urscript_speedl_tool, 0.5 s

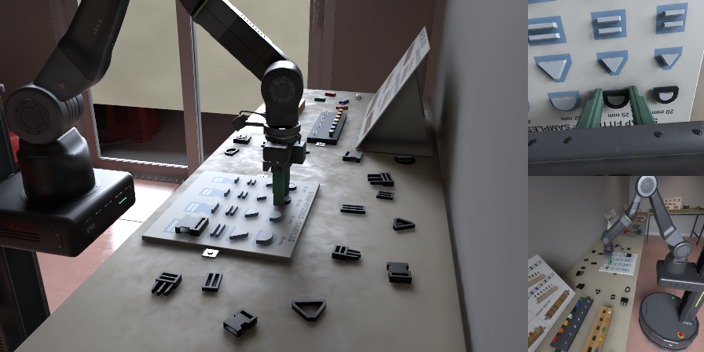R 33 434 871, 0 100 0, 26 0 96, 33. Base. Camera 457, 0 41 91, 100 0 0

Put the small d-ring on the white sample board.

speedl(in_tool([0.000, 0.000, 0.001, 0.00, 0.00, 0.00]), a=5)
rq_move(150)
set_base([0.000, 0.000, 0.000])
